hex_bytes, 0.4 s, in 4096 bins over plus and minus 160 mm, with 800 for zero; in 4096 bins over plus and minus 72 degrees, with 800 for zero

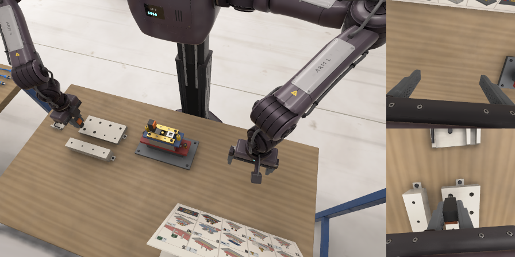R -497 780 479, 0 100 0, 30 0 95, 21. L 159 684 249, 0 100 0, -95 0 31, 110. Base. Camera 857, -2 87 49, 100 3 0

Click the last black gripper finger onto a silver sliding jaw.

5FE8204888097FE5FEFF37FC8047FD800800800000800800800
